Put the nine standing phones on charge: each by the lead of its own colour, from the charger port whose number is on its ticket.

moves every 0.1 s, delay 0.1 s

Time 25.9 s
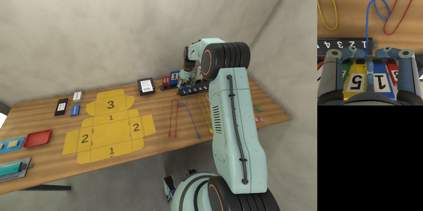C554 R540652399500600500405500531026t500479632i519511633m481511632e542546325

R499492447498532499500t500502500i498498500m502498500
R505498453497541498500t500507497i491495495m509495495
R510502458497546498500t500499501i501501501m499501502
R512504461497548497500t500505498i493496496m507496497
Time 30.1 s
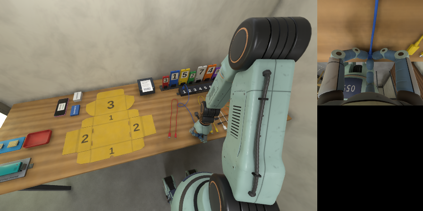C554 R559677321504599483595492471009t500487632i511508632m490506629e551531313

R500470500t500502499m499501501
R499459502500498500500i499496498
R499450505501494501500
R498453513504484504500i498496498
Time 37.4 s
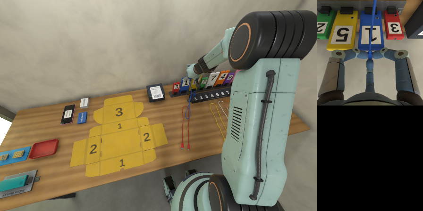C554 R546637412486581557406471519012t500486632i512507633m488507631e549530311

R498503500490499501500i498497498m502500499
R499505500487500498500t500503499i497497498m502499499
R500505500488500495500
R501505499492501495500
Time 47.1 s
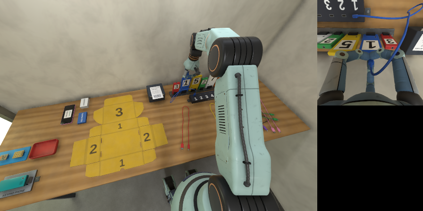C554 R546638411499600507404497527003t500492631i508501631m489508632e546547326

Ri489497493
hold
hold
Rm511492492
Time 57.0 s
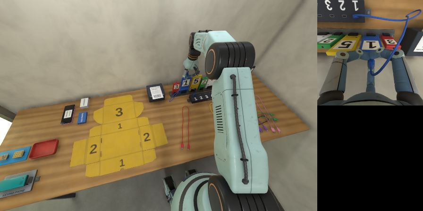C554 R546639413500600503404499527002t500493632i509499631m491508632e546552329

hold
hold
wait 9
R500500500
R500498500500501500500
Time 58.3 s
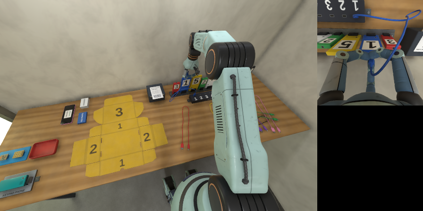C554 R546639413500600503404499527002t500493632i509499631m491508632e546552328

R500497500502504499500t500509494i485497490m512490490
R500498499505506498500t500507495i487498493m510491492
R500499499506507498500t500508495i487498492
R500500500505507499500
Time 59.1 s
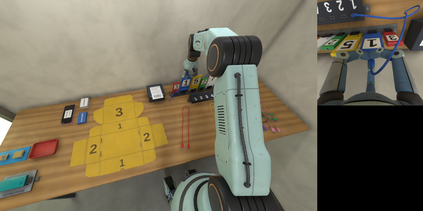C554 R546638413503599511407499538002t500493632i508500632m491509632e545546325

R500500500
hold
hold
R500501500
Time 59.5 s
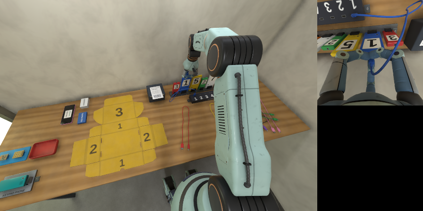C554 R546638413503599511407499538002t500493632i508500632m491509632e545546325

R500502500
R501503500
R501503500
Rt500508494i486497491m511490491
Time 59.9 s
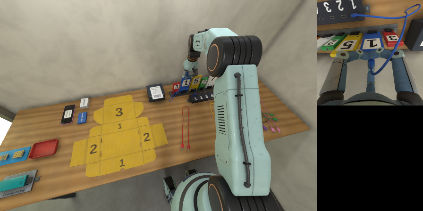C554 R546639413503599511407498538002t500493632i508500631m491509632e545546325

R500502500t500509493i485497490m512490490
Rt500511492i483496488m514489488
hold
Rt500513490i481494485m516487485
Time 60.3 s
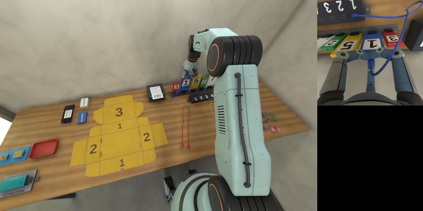C554 R546639413503599511407498538002t500493632i509499631m491509632e545546325

R500503501t500514489i479493483m518486483
Ri479493482
R500503500
hold
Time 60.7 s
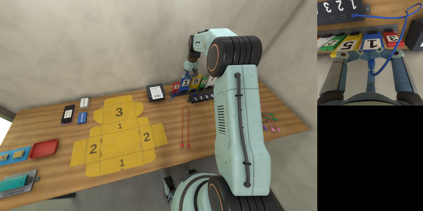C554 R546639413503599511407498538002t500493632i509499631m491509632e545546325

hold
hold
R500500500t500513490i480494484m517486484
R500498500500501500500i481495485m516487485
R500498501501503499500t500511492i483496488m514488488
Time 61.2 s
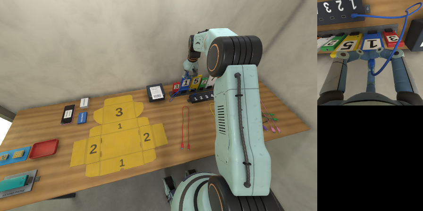C554 R547639413503599511408499539002t500494632i509499631m492509632e545546325

R499499502502505499500t500508494i486498491m510490491
R499500502501504500500
Rt500509493i485498490m511489490
Rt500510493i483497489m513489489
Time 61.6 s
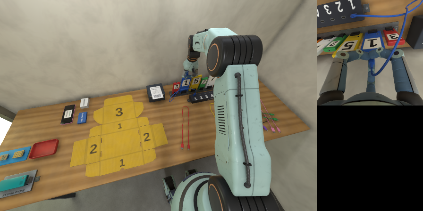C554 R546639413504599512410498543002t500493632i509499631m492509632e545546325

Rt500511491i482496487m514488487
hold
Rt500511492
hold
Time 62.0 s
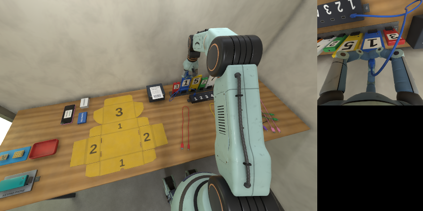C554 R546639413504599512410498543002t500493632i509498631m492509632e545546325

hold
hold
R500500501502503500500
R500500501503506500500i482497488m513488488
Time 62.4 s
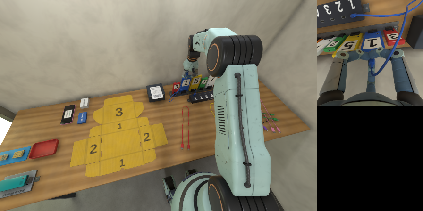C554 R547639413504599513410498544002t500493632i509498631m493509632e545545325

R499500501503507501500
R499501502502507501500
hold
hold
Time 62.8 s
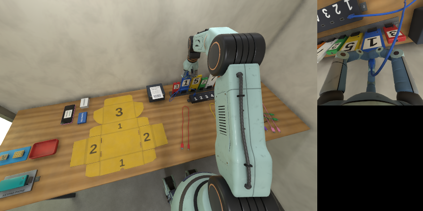C554 R547639413505599516415496552002t500493632i509498631m493509632e544544324

hold
R499501503501502500500
R499501503501503500500
R499501503502504500500i482497488
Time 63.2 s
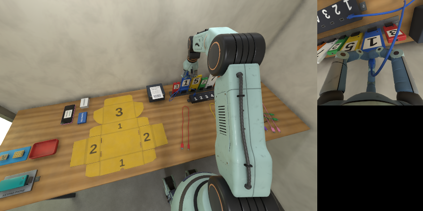C554 R547639413505599516416495554002t500493632i509498631m493509632e544544324

R499501504502504501500
R498501503501503501500
hold
Rm511487488
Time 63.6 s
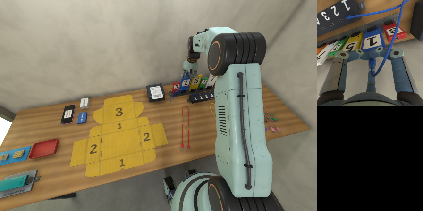C554 R546639414505598517418494557002t500493632i509498631m494509632e544544324

hold
R499501503t500513490i481497486m513486486
R499502502500497499500i480496485m514486485
R499502501499494499500t500514490i479496485
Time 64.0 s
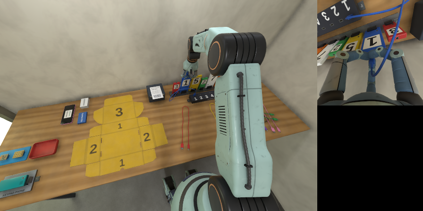C554 R547639413505598517417495555002t500493632i509498631m494509632e544544324

R499503501498494500500
R500503500498495500500
R500503500
R500504500m514485485
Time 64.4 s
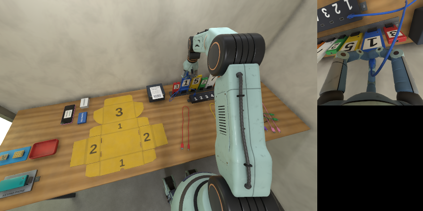C554 R547639413505599516414496550002t500494632i509498631m494510632e545544324

R500504500
hold
hold
R500503500499502499500t500515488i477494482m516484482
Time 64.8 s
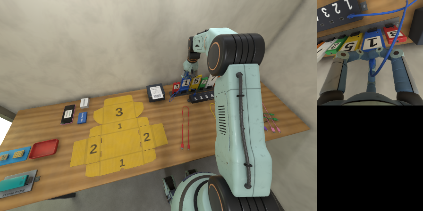C554 R547639413504599516414496550002t500494632i509498631m494510632e545545324

R500503500500505498500i477494481
R499503499500507497500
R499502499500506498500
R499503499500504499500
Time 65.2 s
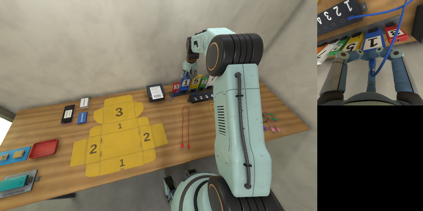C554 R547639413509598515418498557002t500494631i509498631m494510631e543545324

R500504499500502499500
R500506499m517484482
hold
R500506499
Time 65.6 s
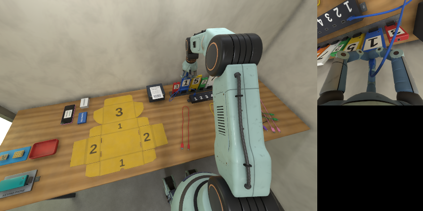C554 R547640413510598516419498559001t500494631i509498631m494510631e543545324

hold
R499506499
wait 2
R499504499
R499503499
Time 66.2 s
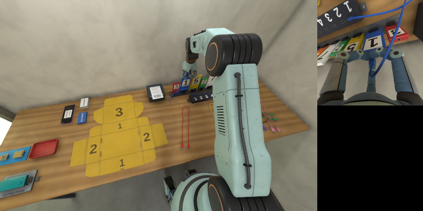C554 R547640413510598516419498559001t500494631i509498631m494510631e543545324

R498503499
hold
R498504499
R498505499
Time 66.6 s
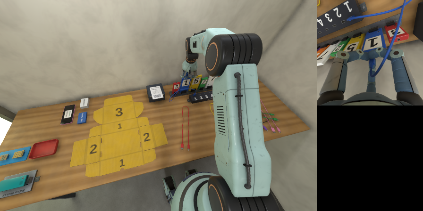C554 R547640413510598516419499559001t500494631i509498631m494510631e543545324

R498506499
R498507499
R498508499
hold
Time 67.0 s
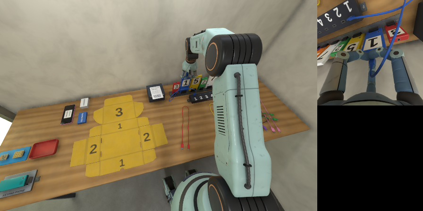C554 R547640413510598516419498559001t500494631i509498631m494510631e543545324

hold
hold
R499504499i477494482m516484483
R500501500
R500501500501500498500t500514489i478494482
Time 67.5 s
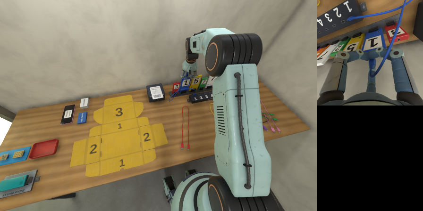C554 R547640413509598515419499559001t500494631i509498631m494510631e543545324

R500501500503500496500
R500501500504500495500
R500501500504500496500i478494483m515484483
R500503500
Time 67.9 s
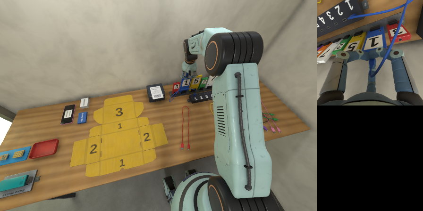C554 R547639413515597521419500559001t500494631i509498631m494510631e542542322

R500504500500500499500
R500506500m515484484
R500507500
Ri478495483
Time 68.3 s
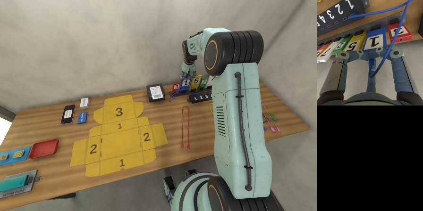C554 R547640413516596521419500559001t500494631i509498631m494510631e541542323

hold
R500506500
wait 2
R500503500
R500500500
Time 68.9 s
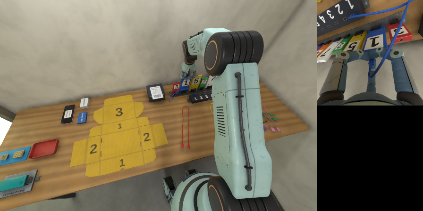C554 R547640413516596521419500559001t500494631i509498631m494510631e541542323

R500500500
hold
R501500500t500511492i482497488m511487488
R502500500t500510493i483497489m510487490
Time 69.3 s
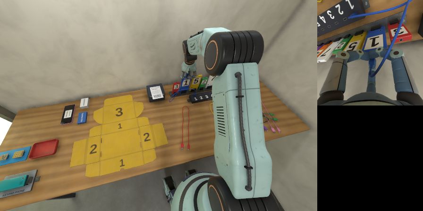C554 R547640413516597521419501559001t500494631i509498631m494510631e541542322

hold
R502501501i482497488m511487489
Rt500512491i480496486m513486487
R501502500t500514489i479495483m514485484
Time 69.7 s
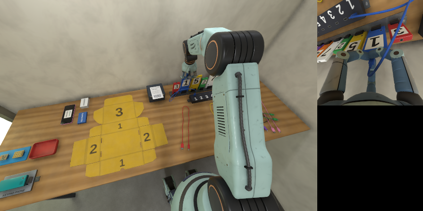C554 R548640413516597521419501559001t500494632i509498631m494510631e542542322

R501503500i478494482m515484483
R501504500
Rm515485484
Rt500514489
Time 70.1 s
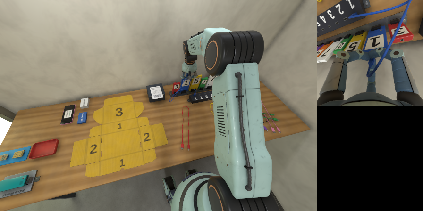C554 R548640413516596521419501559001t500494631i509498631m495510631e542542322

hold
hold
R500502500t500507495i488497492m508492493
R500501500t500499500i499500500m501500500
R500500500t500498500i501501500m498501500
